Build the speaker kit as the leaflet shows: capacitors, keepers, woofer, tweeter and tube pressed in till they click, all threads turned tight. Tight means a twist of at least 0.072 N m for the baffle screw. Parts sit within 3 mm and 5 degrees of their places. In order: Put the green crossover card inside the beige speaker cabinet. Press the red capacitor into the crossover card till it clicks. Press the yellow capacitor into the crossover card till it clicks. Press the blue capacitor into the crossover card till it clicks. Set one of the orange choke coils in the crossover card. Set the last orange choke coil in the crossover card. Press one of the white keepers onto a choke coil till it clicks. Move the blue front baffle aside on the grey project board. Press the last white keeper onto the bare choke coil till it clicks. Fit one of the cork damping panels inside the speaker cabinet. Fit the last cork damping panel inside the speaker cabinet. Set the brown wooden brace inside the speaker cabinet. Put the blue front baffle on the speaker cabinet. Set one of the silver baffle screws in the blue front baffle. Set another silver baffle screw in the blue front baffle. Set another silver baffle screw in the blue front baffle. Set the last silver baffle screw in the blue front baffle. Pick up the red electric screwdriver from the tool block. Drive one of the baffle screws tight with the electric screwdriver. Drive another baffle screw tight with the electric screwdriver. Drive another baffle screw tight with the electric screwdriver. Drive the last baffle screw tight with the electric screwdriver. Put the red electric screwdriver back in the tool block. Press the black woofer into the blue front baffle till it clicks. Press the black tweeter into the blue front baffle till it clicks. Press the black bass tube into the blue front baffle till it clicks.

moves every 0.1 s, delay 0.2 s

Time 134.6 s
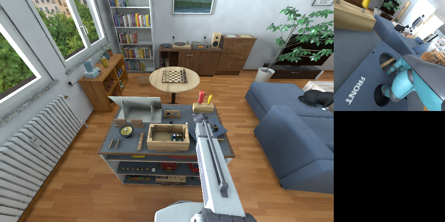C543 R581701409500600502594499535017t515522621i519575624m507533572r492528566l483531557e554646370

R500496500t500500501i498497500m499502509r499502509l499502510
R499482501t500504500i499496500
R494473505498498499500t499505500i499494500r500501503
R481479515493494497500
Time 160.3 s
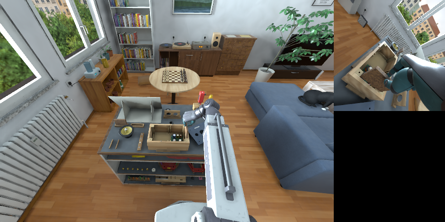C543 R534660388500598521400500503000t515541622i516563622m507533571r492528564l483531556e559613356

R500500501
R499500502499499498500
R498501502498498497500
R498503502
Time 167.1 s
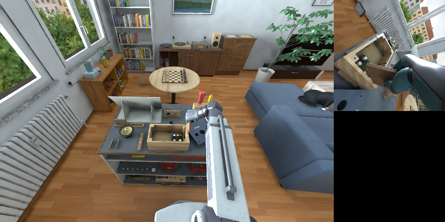C543 R539661396501593538400499504000t516540622i517562622m507533570r492528564l483531556e562615354

R500505501499502499500
R500505500499501499500
R500504497499501499500
R500503496498500500500
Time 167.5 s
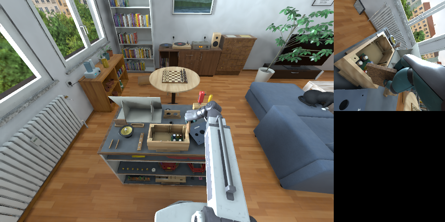C543 R539662396504593537400502507000t516540622i517562622m507533570r492528564l483531556e561615354

R500502496497500500500
R501502496497500500500
R501503496497500500500
R500503496497500500500
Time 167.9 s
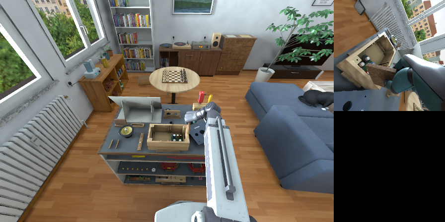C543 R539663394505594534400503508000t516540622i517562622m507533570r492528564l483531556e560616353

R500503496497500500500
R501504496497500501500
R501504497497500501500
R500500502500500500500
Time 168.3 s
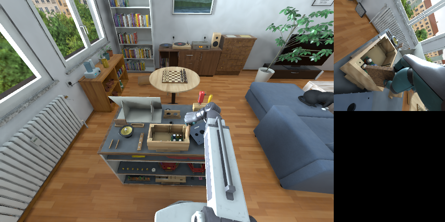C543 R539664392505595531400503508000t516540622i517562622m507533570r492528564l483531556e560616353

hold
R501500503500500500500
hold
hold
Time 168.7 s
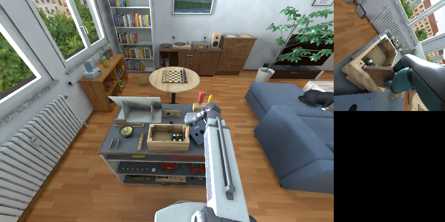C543 R539665391505595530400502508000t516540622i517562622m507533570r492528564l483531556e560616353

hold
R501501502499500500500
hold
hold
hold
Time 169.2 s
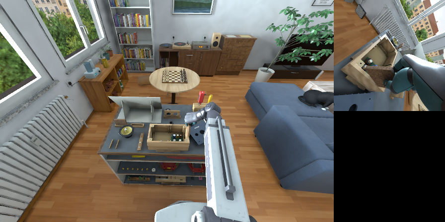C543 R539665391504596529400502508000t516540622i517562622m507533570r492528564l483531556e560616354

R500502500
R500502499499499499500
R501503497498499499500
R501504497497499499500
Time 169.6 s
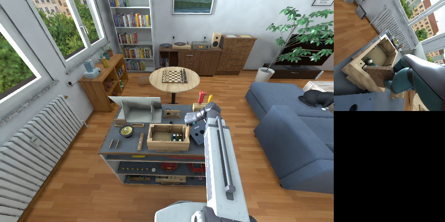C543 R539665391505596529400503507000t516540622i517562622m507533570r492528564l483531556e560616354

R501504496497499499500
R500504497497499500500
R500504497
R500504497498500500500
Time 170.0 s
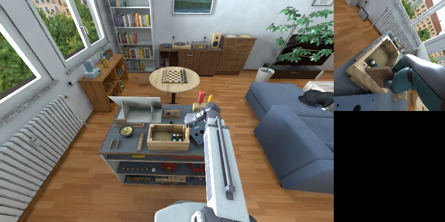C543 R539666389506597525400504506000t516540622i517562622m507533570r492528564l483531556e560616354

R501504497497500500500
R501504497497500500500
R500505497498500500500
R500505498498500500500
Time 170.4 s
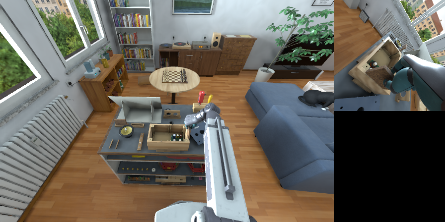C543 R539667387505597522400504505000t516540622i517562622m507533570r492528564l483531556e560617354

R500505499
R501505500
R501500501
hold
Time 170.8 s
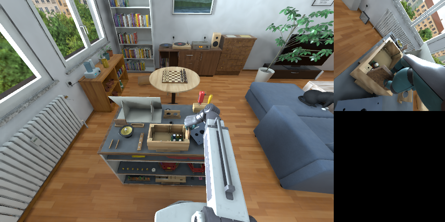C543 R538669386505598520400504505000t516540622i516562622m507533570r492528564l483531556e560618353

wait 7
Rt501508497i500494499r500500499
Rt499500500i499500500r500500501
Rt500499500i500501500r499500500
Rr500500499
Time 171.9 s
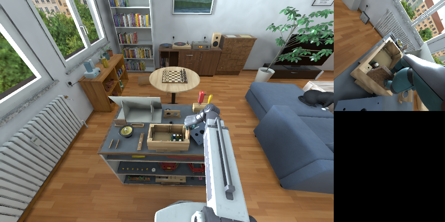C543 R539668386505598520400504505000t516540622i516562622m507533570r492528564l483531556e560618353

Rt501500499i501501500r500500499
Rt500499499i500501500m500500501r501500500
Rt500495500i499505501m500500502r500500501l500500501
Rt500489500i499508501m500500506r499500503l500499505
Rt499491500i499505500m500500508r499502509l499500509
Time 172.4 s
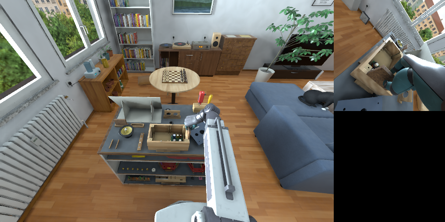C543 R539668386505598520400504505000t516537622i516564623m507533570r493528565l483531557e560618353

Ri499501500m500502510l500499508
Ri500498500m500502506r500501504l500501507
Ri500498500m500501504r500501503l500501506
Ri500498500m499501503r500501503l500502504
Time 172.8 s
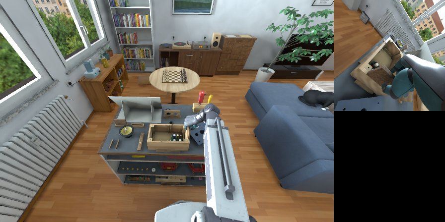C543 R539669386505598520400504505009t515528622i515569623m507534580r492530573l482531565e560618353

R500500501m499502505r499501503l500501502
Rl500501502
R500500501
hold
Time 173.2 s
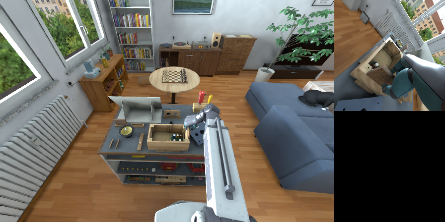C543 R538668386505598520400504505009t515528622i515567623m506535585r491531577l482532569e560618354

hold
R500497501
R500493502
R501492503
R501492503
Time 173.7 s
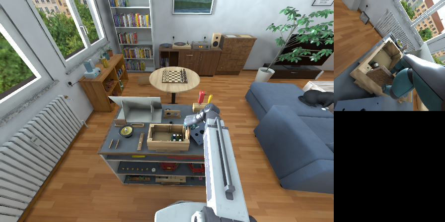C543 R538668386505598520400504505009t515528622i515567623m506536586r491531578l482532570e560618354

R501492503
R500493503
hold
R501499501
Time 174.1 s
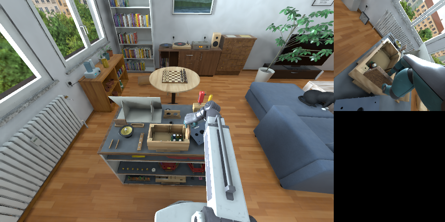C543 R538664387505598520400504505009t515528622i515567623m506536586r491531578l482532570e560615355

hold
hold
R500499501t500502500i500497500
R500498501t500505500i501494499
Rt500505500
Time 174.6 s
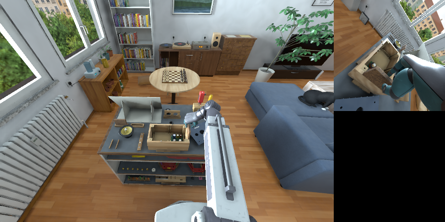C543 R538663388505598520400504505009t515528622i515567623m506536586r491531578l482532570e560614355

Rt500505500
Rt500505500i500502500
Rt500504500
Rt500504500i499503501
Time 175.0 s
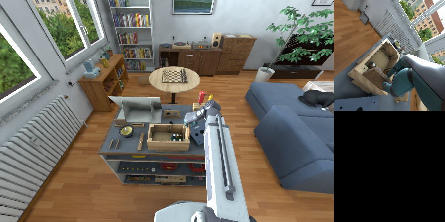C543 R538663388505598520400504505000t515533622i516561622m506536586r491531578l482532570e560613355

Rt500504500i499503501
Rt500504500i500501500
Rt500504500i501497500
Rt499505500i500497500
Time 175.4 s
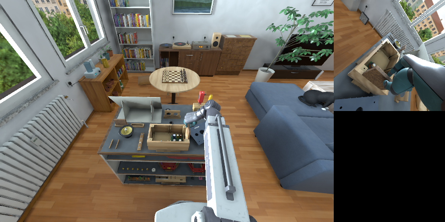C543 R538663388505598520400504505000t515538622i515565623m506536587r491531578l482532570e560613355

Rt500503499i500501500
Rt500505497i500499500m500499499l501500500
Rt501511495i501492499m501498496r501499496l501499497
Rt501514494i502486497l502499496
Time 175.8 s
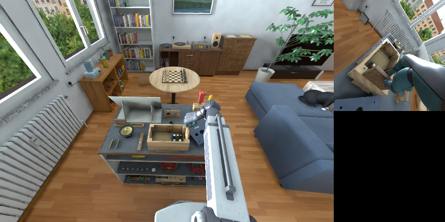C543 R538663388505598520400504505000t515540623i516565623m506537587r491531578l482532570e560613355

Rm500498496r500499496
Rt501515494i502486496m500498496r500499496l502500496
Ri502487497m500498496r500499496l501500496
Rt501516494m500498496r500499496l501499496
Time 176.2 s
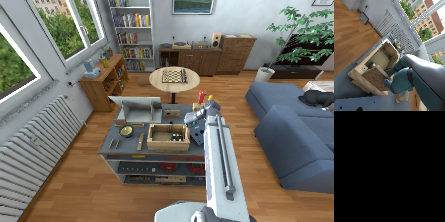C543 R538663388505598520400504505000t516541622i516563622m506536585r492530574l483531566e560614355

Rm500498496r500499496l501499496
Rt501515494r500499496l501500496
Rm501498496r500499496
Rm501498496r500499496
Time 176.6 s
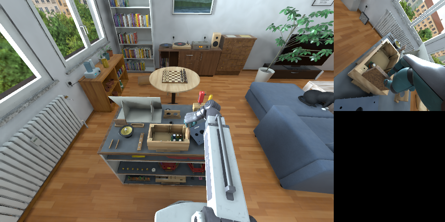C543 R538663388505598520400504505000t516541622i516563622m506535583r492529570l484530560e560614355

Rr500500496l500500498
hold
R501499501
R499496501501500500500m500499496r500501497
R497494501502500501500
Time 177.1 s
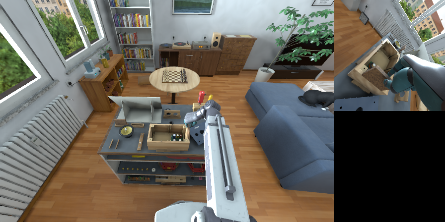C543 R538663388505598520400504505000t516541622i516563622m507535582r492528565l483531556e560614355

R494495501503500501500
R492498501504500501500m500499496
R492500501505500501500
R493501501505500501500m500499496
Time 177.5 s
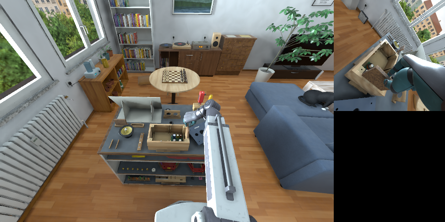C543 R536661388504597524400503505000t516541622i516563622m506535579r492529564l483531556e559612354

R496505500m500499496
R499508499
R501507498m501499496
R501505499499500501500m501499496
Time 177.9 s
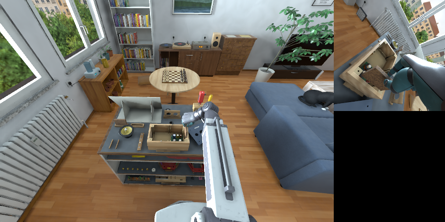C543 R534662388504596529400502505000t516541622i516563622m506534575r492529564l483531556e556614351

R501506501498500501500
R502507503497500500500
R502507504496500500500
R501507505495500500500
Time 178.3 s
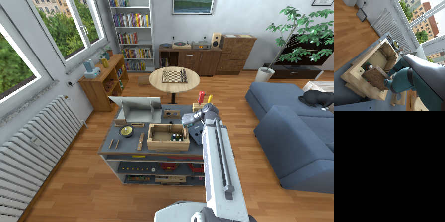C543 R534665388503596527400501505000t515541622i516563622m507533572r492529564l483531556e557616351

R501507505496500500500
R501506504497500500500
R501504502
hold
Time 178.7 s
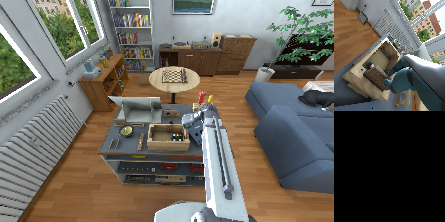C543 R534668389503598521400502505000t515541622i516563622m507533572r492529564l483531556e557618355

hold
hold
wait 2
R502506501
R503513500
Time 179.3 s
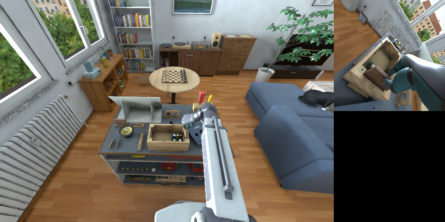C543 R534669389503598520400502505000t515541622i516563622m507533572r492529564l483531556e557619356

R504518500
R503519501
R502517501
R502514500
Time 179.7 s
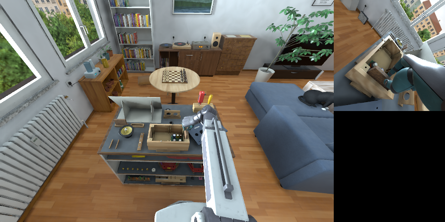C543 R535675389503598520400502505000t515541622i516563622m507533572r492529564l483531556e558623356

R502508500
hold
hold
hold
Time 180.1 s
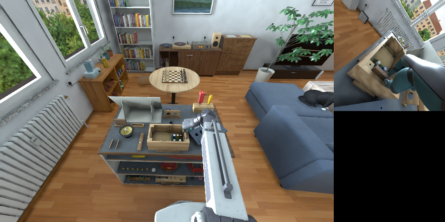C543 R536679389503598520400502505000t515541622i516563622m507533572r492529564l483531556e559627356

R500502501
R500504501
R500505501
R501505500
R501500501
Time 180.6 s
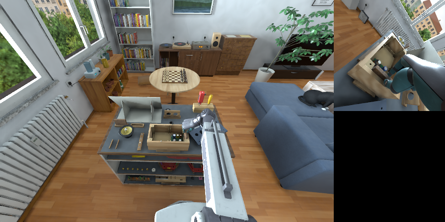C543 R536680389503598520400502505000t515541622i516563622m507533572r492529564l483531556e559628356

Rt503515494m500500498
hold
hold
hold
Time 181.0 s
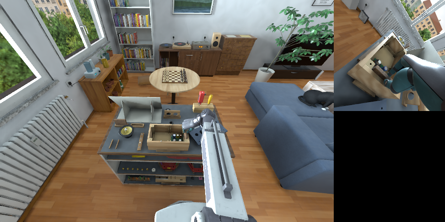C543 R536680389503598520400502505000t516541622i516563622m507533571r492529564l483531556e559628356

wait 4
R500501500500501496500
R499501500499500492500
R499501501499500490500
R499501501500500489500
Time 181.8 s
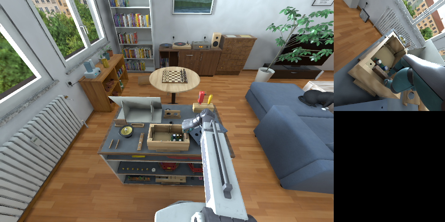C543 R535681389507598520400506506000t515541622i516563622m507533571r492529564l483531556e558628356

R499501501500500489500
R500501501500500489500
R500501501500500489500
R500501501500500489500
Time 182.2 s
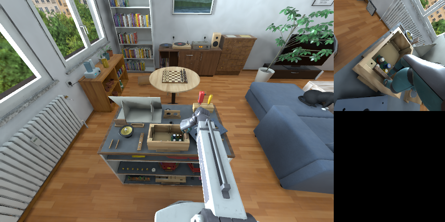C543 R535681389522596520402521505000t516541623i516563622m507533571r492529564l483531556e551625356

R500501501500500489500
R500501500499500491500
R501501500499500494500
R502501501
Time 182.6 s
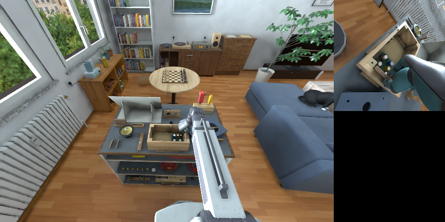C543 R535681389537591519407536505000t517540623i516562622m507533571r492529564l483531556e544624356

hold
hold
Rt500496500i500499500m500500501r500500501l502500500
Rt500492501m500500501r500500501
Rt500492501m500500499r500500499
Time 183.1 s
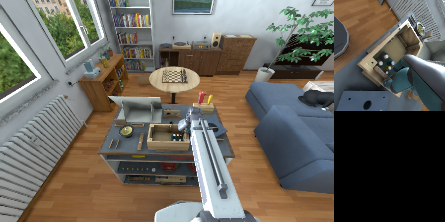C543 R535681389540590519408539505000t517539623i516562622m507533570r492529564l483531556e542624357

R502501501500500500500t500491501i500499500m500500499r500500499
Rt499492500
Rt498492500
Rt498492500
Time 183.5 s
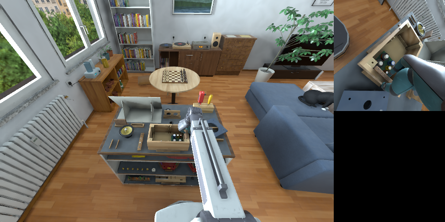C543 R535681389540590519408540505004t517530624i516564623m507533570r493529565l484531556e541624357

Rt498492499i500499500
hold
hold
Rt500499500i500499500
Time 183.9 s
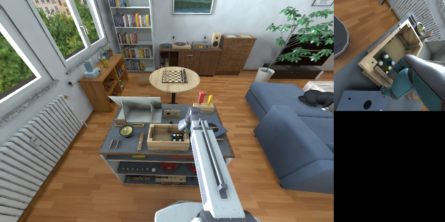C543 R535681389540590519408540505014t514520624i516565623m507533570r493529565l485531556e541624357

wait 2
R502504501i500499500
R502508500
R502511500i500499500
R501511501i500499500
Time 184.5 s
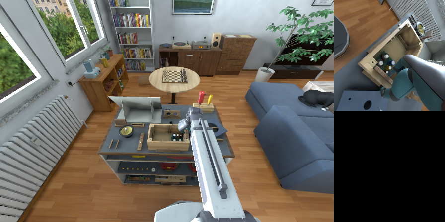C543 R535682389540590519408540505016t514518623i515565623m507533570r493529565l485531556e542624357

R501510501i500499500
R502509501
hold
R501502501i500499500
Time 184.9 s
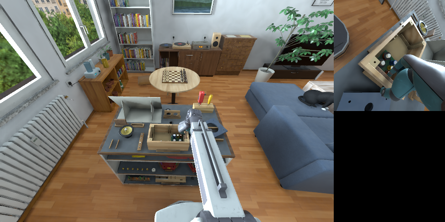C543 R535686389540590519408540505016t514518623i515566623m507533570r493529565l485531556e542628357

R501501500i500499500
hold
Rt501506499i500504500m499502511r499502509l499500512
Rt501503499i500509500r499501509l498502514
R500500501t501499499i500513500
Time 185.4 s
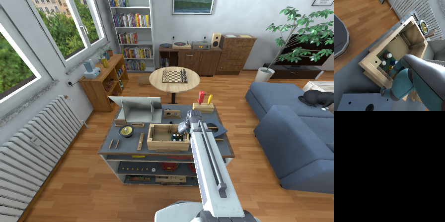C543 R536688389540590519408540505017t514518623i515566623m507533570r493529565l485531556e542629357

Ri500508500m500501503r499501503l499502505
R500498501i500503500m500501503r499501503
Ri500499500m500501503r499501503l500501502
Rt500499500m500501503
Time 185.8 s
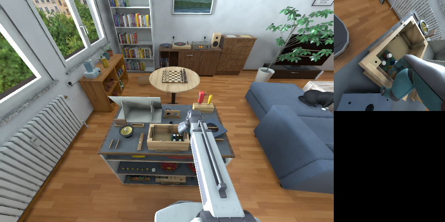C543 R535688389540590519408540505022t515519622i515578623m506535581r492531575l482532568e541629357

Rm500501502r500500501
Rm500500502l501500501
Rm500500502
hold
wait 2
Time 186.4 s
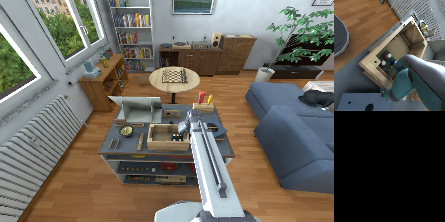C543 R535687389540590519408540505024t515518622i515577623m506536586r491531579l482532570e541628357

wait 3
R500491501t500503500i500497500
R500480501t500505500i500495500
R501472501
R501469501t500501500
R501469501t501512497i501487498m500500499r500499498l501500499
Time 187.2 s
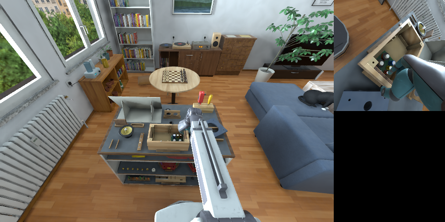C543 R535681389540590519408540505019t515521622i515574623m506536587r491531579l482532570e541625357

R501472501t500501500i500499500m500500501r500500499l500500501
R501483501t500504499i500497500m499500500l500500501
Rt501514496i502486497m500499497r500499497l501500498
Rt500501500i500499500m500501500r500500499l501500500
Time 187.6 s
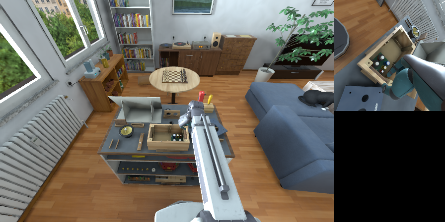C543 R535669389540590519408539505010t516527621i516567623m506536587r491531578l482532570e541615357

Rt499494502i499507501m500500501r500500501
Rr500500501
Rm500500501 B499504500
Rt500498500 B498512500
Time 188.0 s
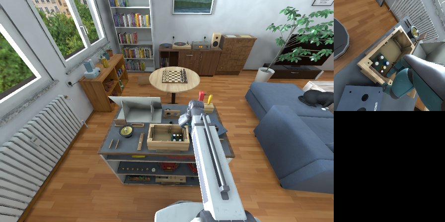C543 R535668389540590519408540505009t515528622i516568623m506536586r491531578l482532570e541613357

B497521500
B495529500
B494536499
B493542499
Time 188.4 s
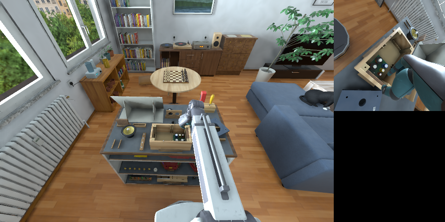C544 R533672389540590519408539506014t515525622i515571623m506536587r491531578l482532570e540617357

B492548500
B491552500
B490555499
B490557499
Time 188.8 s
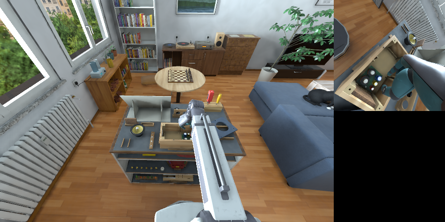C543 R530671388540590519408539506014t515525622i515571623m506536587r491531578l482532570e538616356

B490557499
R501500501 B490556499
B491554499
B492550500
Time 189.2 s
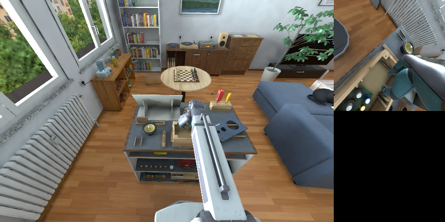C544 R532670383540590519408540505014t515525622i515571623m506536587r491531578l482532570e541615351

B492545500
B493539499
B494532499
B496524500
